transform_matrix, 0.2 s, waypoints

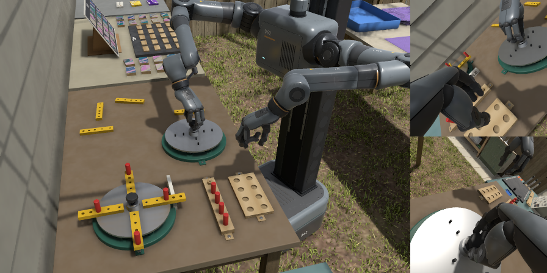R 527 -14 91, 0 -3 -100, 1 100 -3, 27, tips 16 24 123, 25 67 124, 6 67 124, -14 43 56. L 501 279 165, 0 0 -100, -82 57 0, 33, tips 17 -22 124, 26 -72 125, 6 -71 125, -13 -40 66. Base. Camera 1182 962 871, -48 -66 -58, -81 59 0
right matrix: -1.000 0.009 0.004 0.527 0.009 1.000 -0.027 -0.014 -0.004 -0.027 -1.000 0.091; gripper: 0.027; thumb: 0.016 0.024 0.123; index: 0.025 0.067 0.124; middle: 0.006 0.067 0.124; ring: -0.014 0.043 0.056
left matrix: -0.573 -0.819 0.000 0.501 -0.819 0.573 0.004 0.279 -0.003 0.002 -1.000 0.165; gripper: 0.033; thumb: 0.017 -0.022 0.124; index: 0.026 -0.072 0.125; middle: 0.006 -0.071 0.125; ring: -0.013 -0.040 0.066
base: 0.000 0.000 0.000

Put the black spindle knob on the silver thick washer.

right matrix: -0.951 0.309 0.008 0.525 0.309 0.951 -0.027 -0.014 -0.016 -0.023 -1.000 0.089; gripper: 0.012; thumb: 0.021 0.054 0.113; index: 0.024 0.051 0.119; middle: 0.006 0.053 0.119; ring: -0.013 0.043 0.056
left matrix: -0.573 -0.819 0.000 0.502 -0.819 0.573 0.004 0.279 -0.003 0.002 -1.000 0.165; index: 0.025 -0.072 0.125
